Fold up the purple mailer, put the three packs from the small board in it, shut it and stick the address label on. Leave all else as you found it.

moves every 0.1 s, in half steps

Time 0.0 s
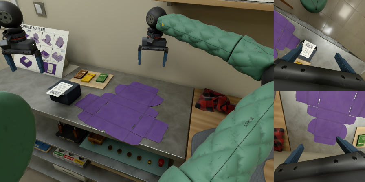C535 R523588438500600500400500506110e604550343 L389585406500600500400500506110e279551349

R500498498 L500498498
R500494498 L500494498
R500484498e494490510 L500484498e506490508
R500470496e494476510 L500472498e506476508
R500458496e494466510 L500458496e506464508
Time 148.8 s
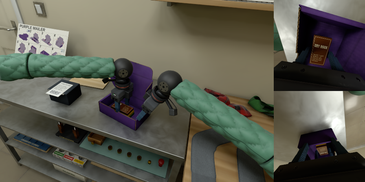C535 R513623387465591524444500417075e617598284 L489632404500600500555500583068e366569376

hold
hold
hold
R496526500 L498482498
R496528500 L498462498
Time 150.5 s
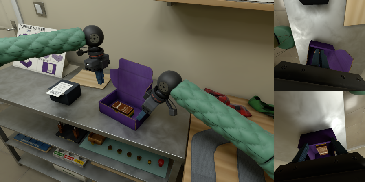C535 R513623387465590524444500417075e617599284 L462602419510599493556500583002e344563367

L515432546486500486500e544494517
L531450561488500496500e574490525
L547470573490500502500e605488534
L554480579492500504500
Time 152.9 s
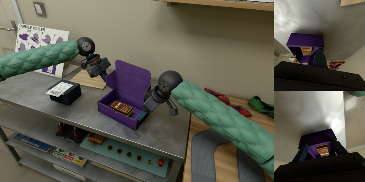C535 R513623386464591523445499416075e617599284 L472613427552584488554477581000e336582367

R494528502 L525486468525502472500
L528488475522504478500
L530492481518502482500
L530492487514502486500e502510502
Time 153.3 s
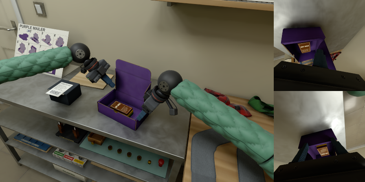C535 R513623386464591522445499417075e616599284 L477611422565576501550456575000e330586364

L532494493512502488500e510510506
L538496499514502488500e518510510
L538498503510502488500e522514512
L534496511508502490500
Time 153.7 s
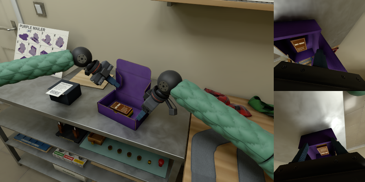C535 R512623387464591523444499417075e616599284 L483610421571570506547446570000e331587365

L528496515508502494500
L526496516508502494500
L526496514506500494500
L524496514506500494500
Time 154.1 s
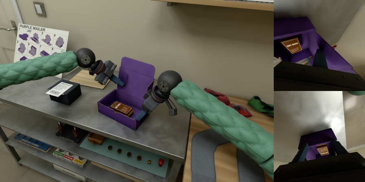C535 R513623387464591523443499418075e616599284 L488610425574566509545441567000e334589366

L518496510
hold
hold
hold
hold
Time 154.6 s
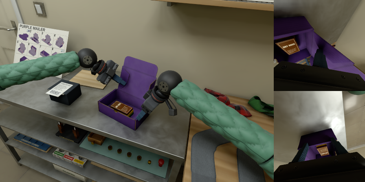C535 R513623387465591523443499418075e616599284 L490610426575565510544439566000e335589367

L492496486498500502500
L481494472494498506500
L469492457490498510500e482482490
L463490453488496512500e478482488
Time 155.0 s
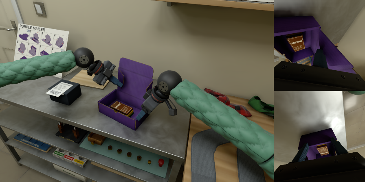C535 R513623387465591523443499418075e616599284 L485609420572569508546444569000e332587365

L465486459488496514500e486486492
L471486471490496514500e494486496
L472484483490496520500e508474502
L468480489490496526510
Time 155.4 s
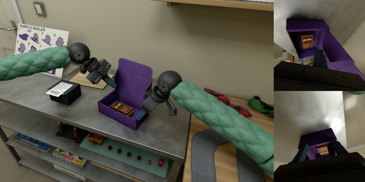C535 R513623387464590523443499418075e616599284 L478606415563578504550456575000e329582363

L464472493487494530507
L462468495485492534508
L464468499487492532500
L472472503489494528511
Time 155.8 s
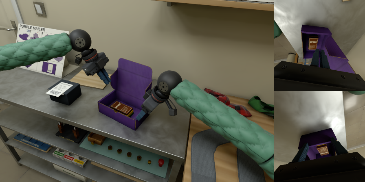C535 R513623387464590524443499418075e616599284 L470601415545590500553474581015e332574364

L476472510492496526500
L482468520495496526515
L483460532499496530500e558452517
L487456540501496532507e566448517
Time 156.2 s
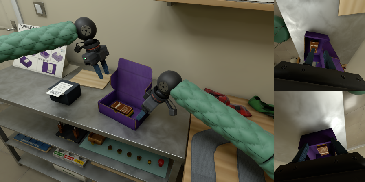C535 R513623387465590523443499418075e616599284 L466594420526597498555487583037e339566366

L495462538501498528500e566456517
L503474534500498522507
L515478542500498522500
L527478551502498522506
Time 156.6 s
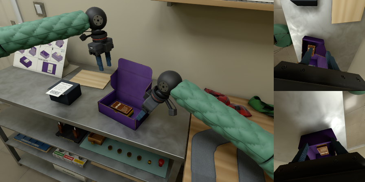C535 R513623387464590523443499418075e616599284 L468588429510600498555497584050e352558369

L535482549502500522500
L533488539502500518500e590478518
L532492515502500510500
L528494497502500504500
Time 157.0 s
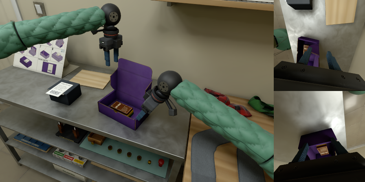C535 R513623387464590524443499418075e616599284 L475586435499600498555502584050e367553372

L516496490
L506498496
hold
hold
hold
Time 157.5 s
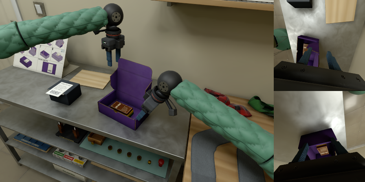C535 R513623387464590524443499418075e616599284 L476586435499600499555502584050e369552372

R498524500 L512498488
R498522500 L528498479
L543498471
L549498467e542498507
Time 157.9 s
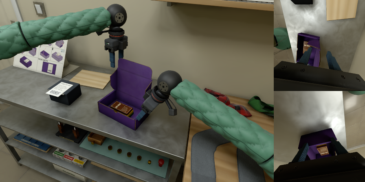C535 R513623387464591523443499418075e616599284 L481586431499600499555502583050e372552373

L553498465e544496505
L551498465e542498505
L545498469
L534498475
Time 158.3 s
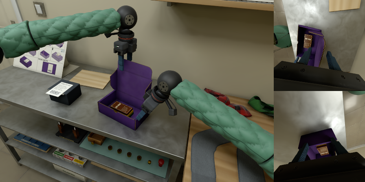C535 R513623387464591523443499418075e616599284 L491586424499600499555502584050e378550373

L520500484
hold
hold
L498498500500500500460
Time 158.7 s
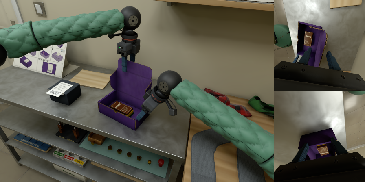C535 R513623387464591523443499418075e616599284 L494587423499600499555502584050e380550373

L498498498500500500460
L498498498500500500460
L498496498500500500473
hold
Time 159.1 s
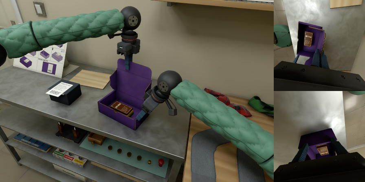C535 R513623387464590523443499418075e616599284 L494587423499600499555502584002e380550373

hold
hold
L500498500504500496500
L500498500510500492500
L500498500518500486500
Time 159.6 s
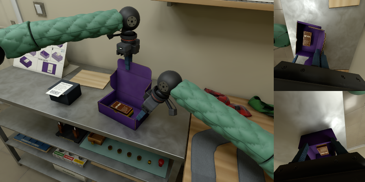C535 R513623387464590523443499418075e616599284 L494587423502600503555496584002e378551373

L500498500526500483500
L500500500530500479500e454508495
L500500500532500479500
L500500502534500479500
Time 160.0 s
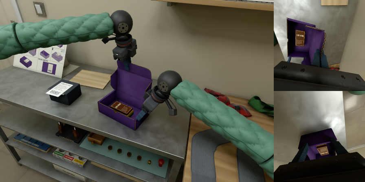C535 R513623387465591523443499418075e616599284 L494587423515596524552472580002e368551371

L502502502536500477500
L502502502534500477500
L502502502534500479500
L502502502534500479500e460518493
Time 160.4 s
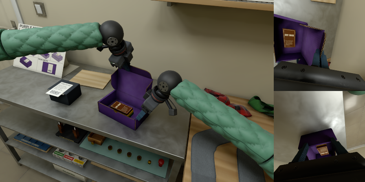C535 R513623387465591523443499418075e616599284 L495587423530584546546445570002e357554370

L502502502534500479500
L502504502534500479500
L502504504534500479500
L502504504534500479500
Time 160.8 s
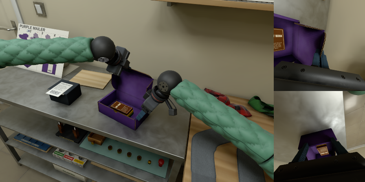C535 R513623387465591523443499418075e616599284 L495588424542565564535424554002e349559368

L504504504532500479500
L502504504532500481500
L502504504532500481500
L502504502534500479500e488552506
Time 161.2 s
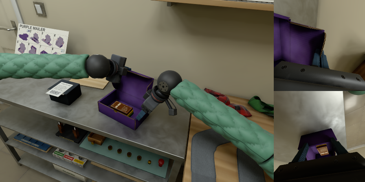C535 R513623387465591523443499418075e616599284 L495589424550541576522409534002e343568368

L502504502532500479500
L502504502532500479500
L500504502532498481500
L500504500534498479500
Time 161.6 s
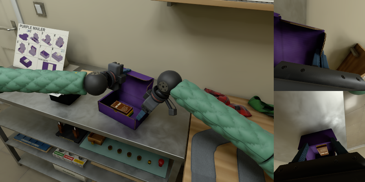C535 R513623387465591524443499418075e616599284 L495590424555514582508401511002e340579369

L500504500532498479500
L500504500530498481500e512564508
L502504500528498483500
L502502500522498486500
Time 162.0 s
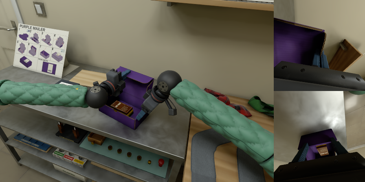C535 R513623387465590524443499418075e616598284 L495591424555488582493401490002e339592369

L500502500514498490500
L502500500506496496500
L502500500
hold
hold
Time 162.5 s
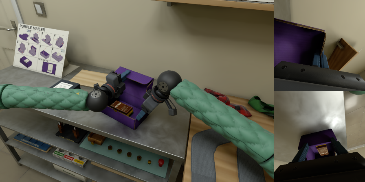C535 R512623387465590524443500418075e616598284 L495591424555483582491401486002e339596369

hold
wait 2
R498520496 L502500498496498502510
R498518496 L502500496490498506508
L502498492482498512500
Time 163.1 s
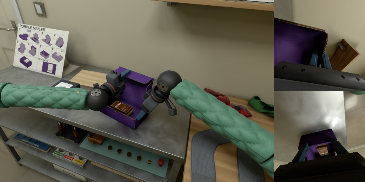C535 R512623387465591524443500418075e616598284 L495592424555488583493401490010e340595369

L502496490476498518506
L500496486470498519500
L500498484468500521516e506436500
L500498484468500521500
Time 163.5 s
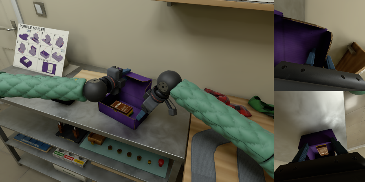C535 R512623387465591524443500418075e616598284 L495592422554514583508401511026e339584369

L498498484468500521508
L498498486468500521500
L498498488470500519510
L498500490468500521500
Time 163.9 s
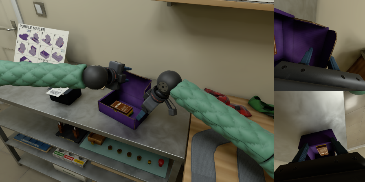C535 R512623387465591524443500418075e616598284 L495592419550540577522408533044e341572368

L496502492468500521511
L496500492468500521500e526456503
L496500490468500521510e532460505
L498500490468500521500e534466507
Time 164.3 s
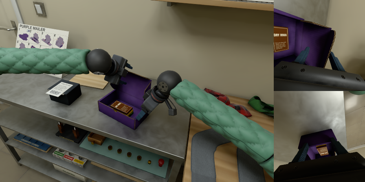C535 R512623387465591524443500418075e616598284 L494593418542563565535422553065e345563368

L496504492466498521510e536476509
L496502492466498521500e540476509
L494504490468500521506
L494502490468500521500
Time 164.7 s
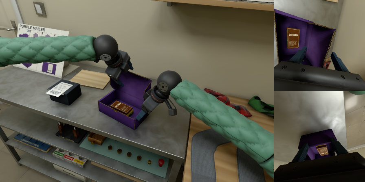C535 R512623387465590524443500418075e616598284 L493594416531582548545443569081e351557369

L496504490468500521505
L496506492468500521500
L496506490468500521506
L494506490468500521500e552494513
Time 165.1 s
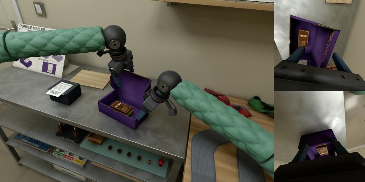C535 R512623387465590524443500418075e616598284 L492595415517595526552469579092e359555371

L496506490468500519505
L496504490470500519500
L494504490472500519500
L494502490478500516500
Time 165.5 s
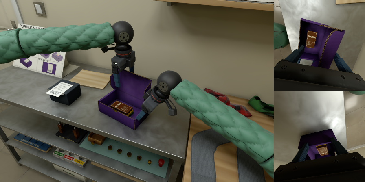C535 R512623387465590524443500418075e616598284 L491597413504600505555494583097e367554373

L492502488484500512500
L484500476
L477500464498500502503e486502498
L473502459e476502496
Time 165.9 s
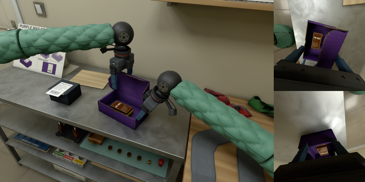C535 R512623387465590524443500418075e616598284 L487598408500600500555500584100e367554373

L471506457e474506495
L473514457
L475518458
R498516498 L477524460
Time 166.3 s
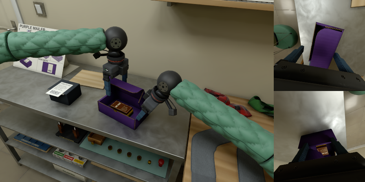C535 R512623387465590524443500417075e616598284 L482601399500600501555499584100e360555371

L479526462
L481528468498500500497
L486524476496500502500
L494516490490500506485e514506506
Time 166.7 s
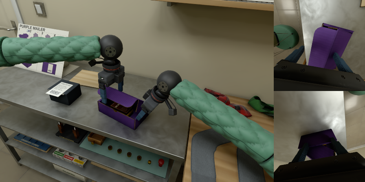C535 R512623387465591524444500417075e616598284 L478606394499600499555501584087e355558371

L502508502486500510469e532502511
L508502508482500512500
L508500510482500512489
L508500508484500510500
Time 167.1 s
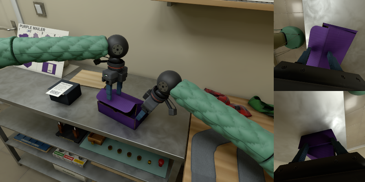C535 R512623387465591523444499417075e616598284 L480607396492599487554515583055e361557372

L504500506488500508500
L502500504492500506500
L500500500
hold
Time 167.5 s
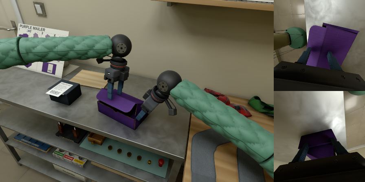C535 R512623387465591523444499417075e616598284 L480607397489598483554521582055e364558373

hold
hold
L498500500506500496500
L498502500512500492500
L498504500518500488500
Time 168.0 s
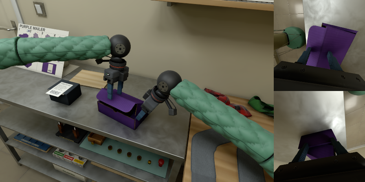C535 R512623387465591523444499417075e616598284 L480608397491599487554516583055e362558373

R498516498 L496506500524500484500
L496506500530500481500e460504489
L496508502532500479497
L500508502532500479500
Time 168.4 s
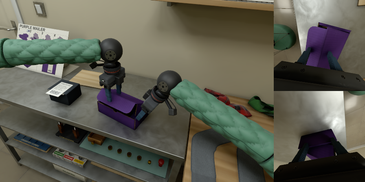C535 R512623387465591523444499417075e616598284 L480609397504600507555492583053e353558370

L500510502532500479494
L502508504532500479500
L504508504532500481491
L506508506532500481500e474518493
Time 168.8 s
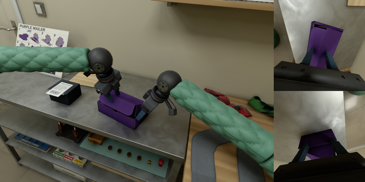C535 R512623387465591523444499417075e616598284 L480611398519594529551465578038e344562368

L506506506528500481496e476516494
L504504506522500484500
L502504502516500488500
L502508502514500492500
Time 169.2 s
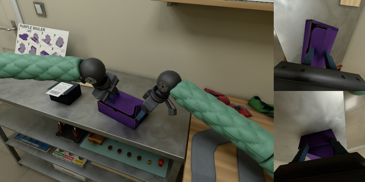C535 R512623387465591523443499418075e616598284 L481612399529585544546448571035e339564366

L500512498512500494500
L500512498510500494500
L500512496508500494500
L498512496506500496500
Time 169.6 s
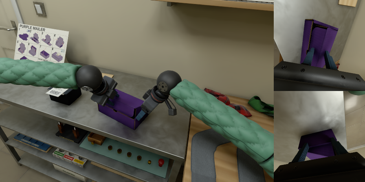C535 R512623387465591523443499418075e616598284 L480615399532581550544441567035e337566365

L498512496504500498505
L498508496496500502500
L498504496488500508507
L498504494478500516500
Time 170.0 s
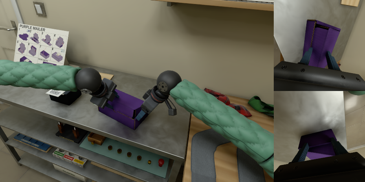C535 R512623387465591523443499418075e616598284 L480617398532582547545443569046e337567366

L496500490472500519500
L496500490468500521500e542482515
L496500492466500523500e548484517
L498498494466500521500e550486517
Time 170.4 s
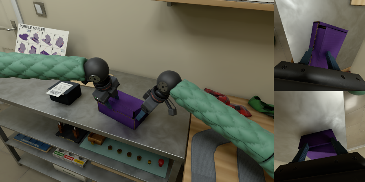C535 R512623387465591524444500417075e616598284 L479617396518594528552466579046e343563368

L498498494468500521500
L498498494472500517500
L498502494478500516500
L498506494484500512500
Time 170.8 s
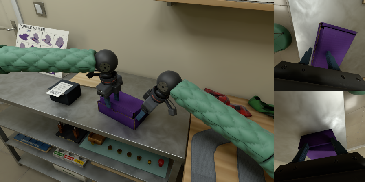C535 R512623387465591524444499417075e616598284 L478617396506599509555490583046e350561370

L498512496488500508500
L498514496490500506500
L498514496492500506500
L498514496
